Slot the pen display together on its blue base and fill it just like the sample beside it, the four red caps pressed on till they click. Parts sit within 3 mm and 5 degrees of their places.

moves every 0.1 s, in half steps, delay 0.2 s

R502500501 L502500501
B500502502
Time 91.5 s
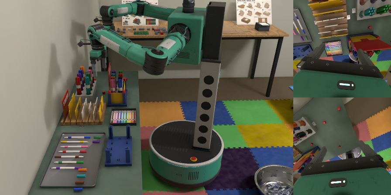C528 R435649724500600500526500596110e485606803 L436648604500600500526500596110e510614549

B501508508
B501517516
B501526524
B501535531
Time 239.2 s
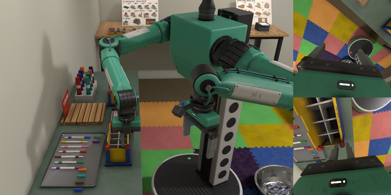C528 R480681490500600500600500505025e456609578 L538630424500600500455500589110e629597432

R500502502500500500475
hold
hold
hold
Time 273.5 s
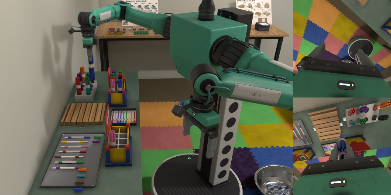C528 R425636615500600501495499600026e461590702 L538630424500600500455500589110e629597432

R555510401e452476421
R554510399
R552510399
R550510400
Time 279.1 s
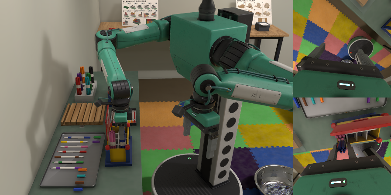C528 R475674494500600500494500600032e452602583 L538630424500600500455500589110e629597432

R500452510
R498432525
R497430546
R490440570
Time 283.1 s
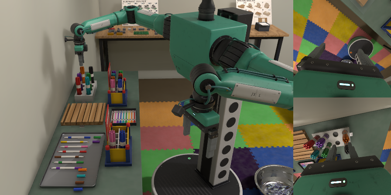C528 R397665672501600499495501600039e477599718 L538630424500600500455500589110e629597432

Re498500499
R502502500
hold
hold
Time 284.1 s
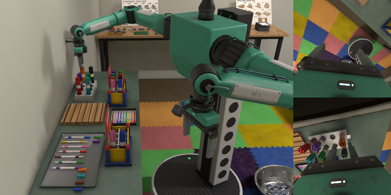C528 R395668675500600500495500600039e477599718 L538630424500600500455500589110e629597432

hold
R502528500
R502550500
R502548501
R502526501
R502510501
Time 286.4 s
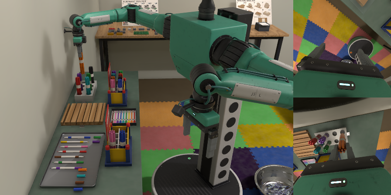C528 R396649674500600500495500600026e478598719 L538630424500600500455500589110e629597432

R539458413
R544484401
R548500398
R552508399
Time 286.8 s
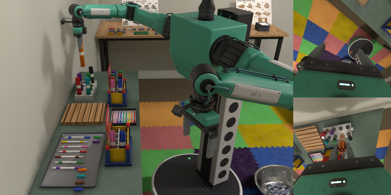C528 R401634661500600500495500600026e476594716 L538630424500600500455500589110e629597432

R555510401e471480472
R559510402
R561510403
R564510407
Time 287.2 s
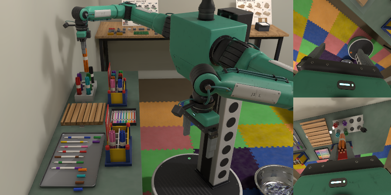C528 R412635639500600501495499600026e470592712 L538630424500600500455500589110e629597432

R565510409
R567510410
R571512409e459478448
R573510411
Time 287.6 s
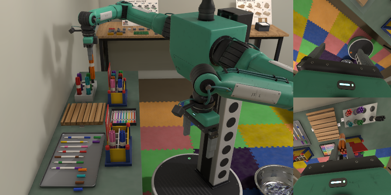C528 R425637619500600501495499600026e463590704 L538630424500600500455500589110e629597432

R574508413
R574510415
R572512415e457480424
R572510413e458474411
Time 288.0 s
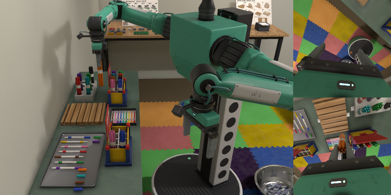C528 R439638600500600501495499600026e454586692 L538630424500600500455500589110e629597432

R572510413e461476404
R572510413e464480400
R569510410e468480392
R562510407
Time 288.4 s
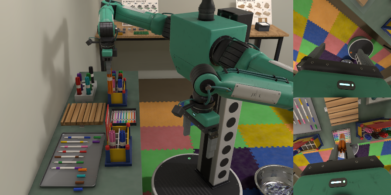C528 R454640581500600501495499600026e445583674 L538630424500600500455500589110e629597432

R557510404
R548510400498500500500
R540510398e497490382
R528510395e503490384
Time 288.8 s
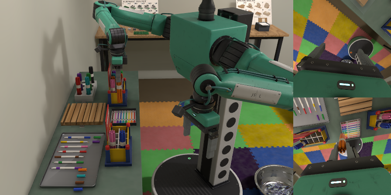C528 R468642561500600501495499600026e439580649 L538630424500600500455500589110e629597432

R517510391e510496387
R503510390e514502396
R491512391e518504403
R477512394
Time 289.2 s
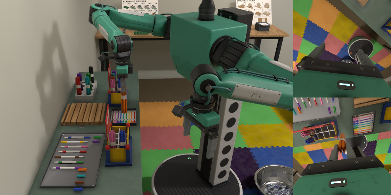C528 R474644539500600501495499600026e439580624 L538630424500600500455500589110e629597432

R469512403
R466514416
R466512434
R473514455
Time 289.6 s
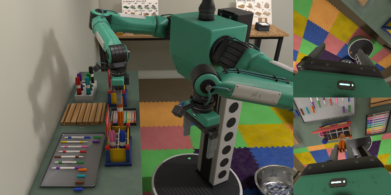C528 R470647516500600501495499600026e443583604 L538630424500600500455500589110e629597432

R479514474
R489510490
hold
hold
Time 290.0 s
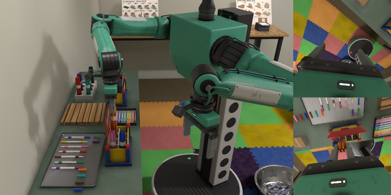C528 R465649505500600501495500600026e446586596 L538630424500600500455500589110e629597432

hold
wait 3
R499500506
hold
hold
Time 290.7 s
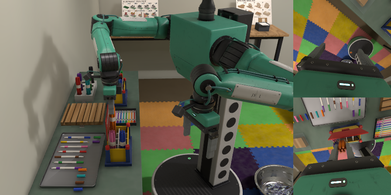C528 R464650504500600500495500600026e446586596 L538630424500600500455500589110e629597432

hold
R500516502498498500500
R499536502498498499500
R499564502
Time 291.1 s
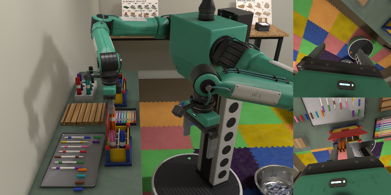C528 R464650505500600500495500600026e446586596 L538630424500600500455500589110e629597432

R499580502
R500584502
R501576504
R501558504
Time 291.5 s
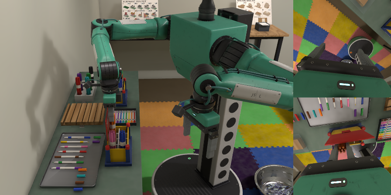C528 R464661504501600499494501600026e445593596 L538630424500600500455500589110e629597432

R503536503
R500516502
hold
hold
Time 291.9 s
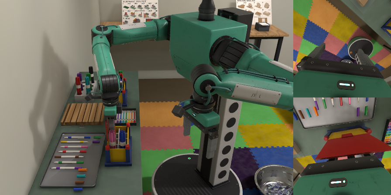C528 R464674504501600499494501600026e445600595 L538630424500600500455500589110e629597432

R503502503
R503502503500498500510
R501502504500498500506
R500502502
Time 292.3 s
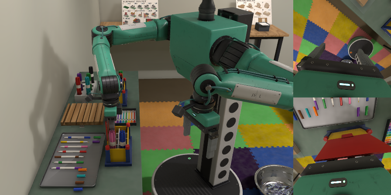C528 R464674504500600499494501600026e445600595 L538630424500600500455500589110e629597432

hold
hold
hold
hold
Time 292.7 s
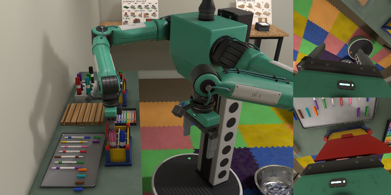C528 R464674504500600499493501600032e445600595 L538630424500600500455500589110e629597432

hold
R501476504
R501448504
R499418504
R498402509
R493398524
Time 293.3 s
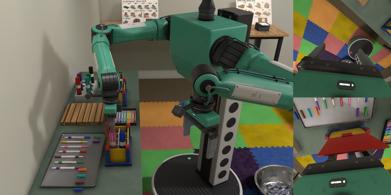C528 R464669505501600499493501600032e445597595 L538630424500600500455500589110e629597432

R489408542
R481432566e484452561
R474456588500502500507e479462583
R469484602e476480598
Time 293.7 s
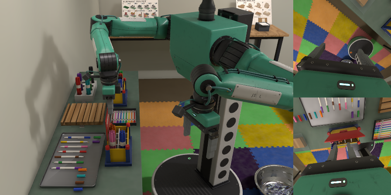C528 R462649509500600499493501600032e444587601 L538630424500600500455500589110e629597432

R468504606e479492602
R466516609
R466516609
R467518611
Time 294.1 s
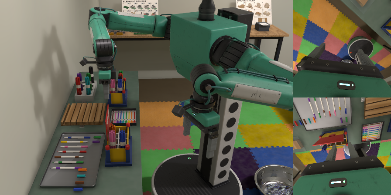C528 R456644528500600499494501600039e439582621 L538630424500600500455500589110e629597432

R467518611
R467518611
R468516608e514504603
R468518608e521502604
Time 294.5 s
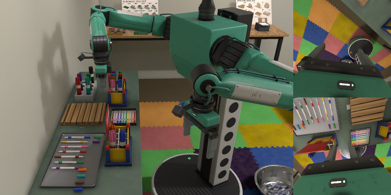C528 R449647551500600499494501600039e437585644 L538630424500600500455500589110e629597432

R466518609
R467518611
R467518611
R466518609502500500500
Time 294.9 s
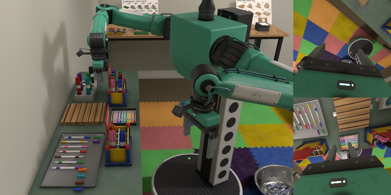C528 R442650574500600499494501600039e442587668 L538630424500600500455500589110e629597432

R466518609e545510586
R468518608e551506585
R468516608e554510580
R468518608e557512575
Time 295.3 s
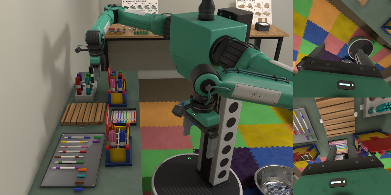C528 R434654596501600499494501600039e451592688 L538630424500600500455500589110e629597432

R466516609
R466518609
R466516609
R468518608
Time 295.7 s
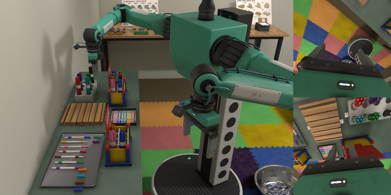C528 R427657619501600499494501600039e463594705 L538630424500600500455500589110e629597432

R468518606
R468518606
R466518607502502501500
R468518606
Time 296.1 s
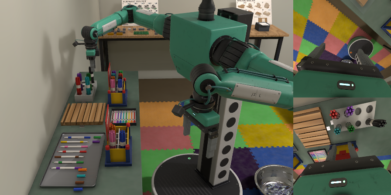C528 R420660641501600499494501600039e476598717 L538630424500600500455500589110e629597432

R471520602
R474520588
R478520573
R485518551
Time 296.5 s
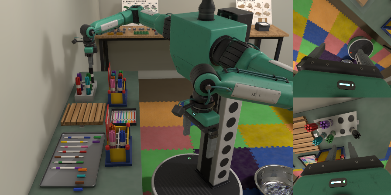C528 R413664663500600500495500600039e485600723 L538630424500600500455500589110e629597432

R491516531
R497510515
hold
hold
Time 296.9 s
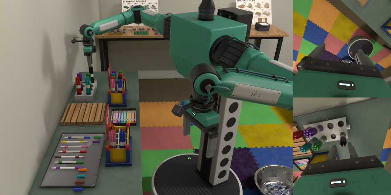C528 R410668675500600500495500600039e488600724 L538630424500600500455500589110e629597432

hold
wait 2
R501502498
hold
hold
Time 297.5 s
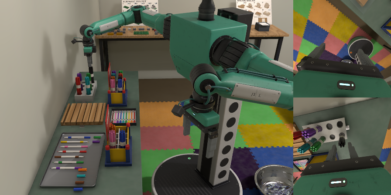C528 R409668676500600500495500600039e488600725 L538630424500600500455500589110e629597432

R502500500
hold
R502506500
R502528500
R502548500
R500544502
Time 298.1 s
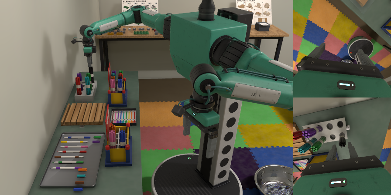C528 R409668675500600500495500600039e488600724 L538630424500600500455500589110e629597432

R500528502
hold
hold
hold
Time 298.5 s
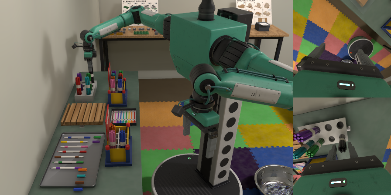C528 R409676675500600500495500600039e486601724 L538630424500600500455500589110e629597432

R502502500500500500462
hold
hold
hold
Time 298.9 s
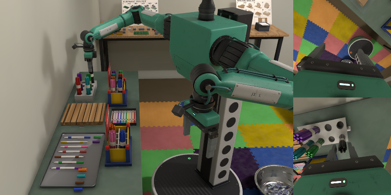C528 R409677675500600500495500600029e486601724 L538630424500600500455500589110e629597432

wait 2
R502476501
R502448501
R503418497
R506400492
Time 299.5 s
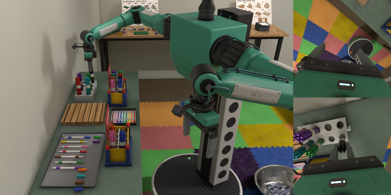C528 R409675675500600500495500600026e487601724 L538630424500600500455500589110e629597432

R513396478
R524406461
R537428438500500500500
R547450419
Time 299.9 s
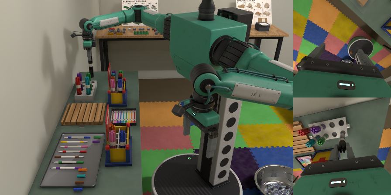C528 R411655673500600500495500600026e489600725 L538630424500600500455500589110e629597432

R552474407
R553492401e466488479
R554502399e461484474 Le498492499
R554506399e455482467
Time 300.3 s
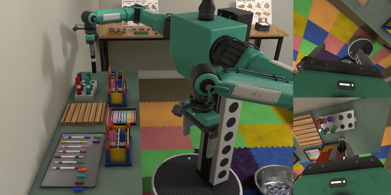C528 R419644657499600500495500600026e486599723 L538630424500600500455500589110e629597432

R552504399e450482463
R552504397e442480454
R549504396e439476449
R549504396
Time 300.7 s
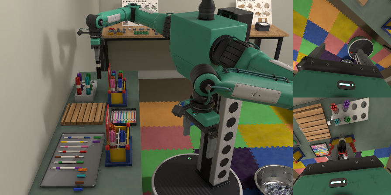C528 R430644636500600500495500600026e477596717 L538630424500600500455500589110e629597432

R548504398
R547504396
R545504395
R543504395498500500500e437474406
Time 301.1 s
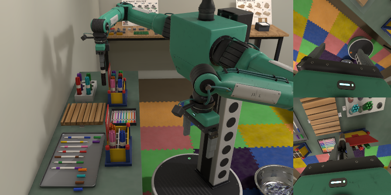C528 R439644617500600501495499600026e463592705 L538630424500600500455500589110e629597432

R543504395e442474401
R543504397e447476391
R541504396e452482386
R539504394e459482386
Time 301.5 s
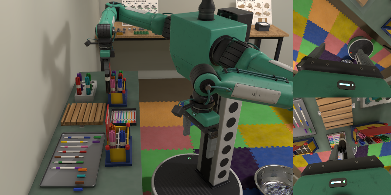C528 R449645592500600500495500600026e449587685 L538630424500600500455500589110e629597432

R537504395e466484385
R537504395e475486378
R537502395e483486379
R534504393e490490381
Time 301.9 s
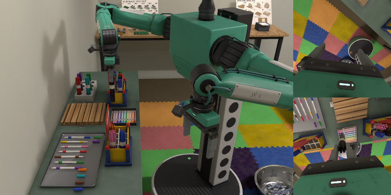C528 R457646569500600501495499600026e440585660 L538630424500600500455500589110e629597432

R532504394e497496384
R532504394e505494384
R532504394
R530504394
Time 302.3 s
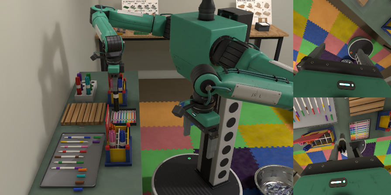C528 R464646546500600501495499600026e437584635 L538630424500600500455500589110e629597432

R526504395
R525506399
R520508413
R516510428
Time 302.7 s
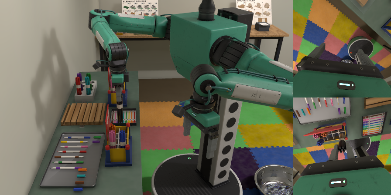C528 R471647523500600501495499600026e441584611 L538630424500600500455500589110e629597432

R511510450
R507510470
R503508487
hold
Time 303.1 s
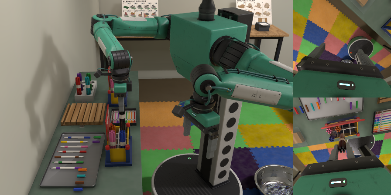C528 R474649507500600501495499600026e446586595 L538630424500600500455500589110e629597432

hold
hold
hold
hold
R499500506
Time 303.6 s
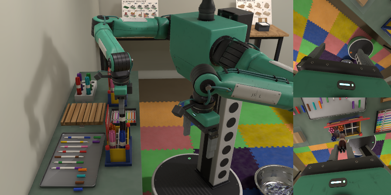C528 R475650505500600500495500600026e447587594 L538630424500600500455500589110e629597432

hold
hold
hold
R500518502
R499538502500498498500
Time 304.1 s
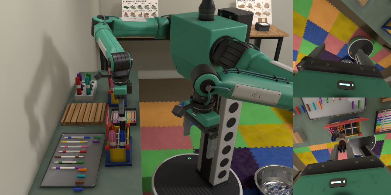C528 R474650505500600500495500600026e446587594 L538630424500600500455500589110e629597432

R499562502e499526496
R499578502e501530494
R503584503
R503578503
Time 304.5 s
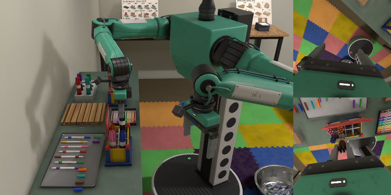C528 R474657505501600500494500600026e446591594 L538630424500600500455500589110e629597432

R500558502
R500536502
R501516504
R501506504
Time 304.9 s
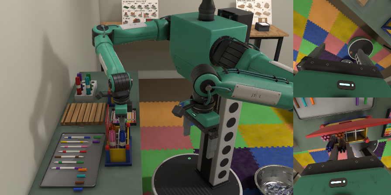C528 R474672505501600500494500600026e446599592 L538630424500600500455500589110e629597432

hold
hold
R499502502500500500510
R499502502500500500506
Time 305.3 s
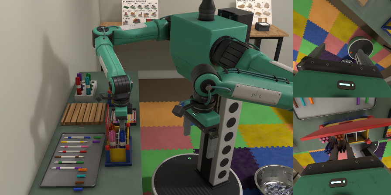C528 R474674505501600500494500600026e446600592 L538630424500600500455500589110e629597432

R500502502
hold
hold
hold
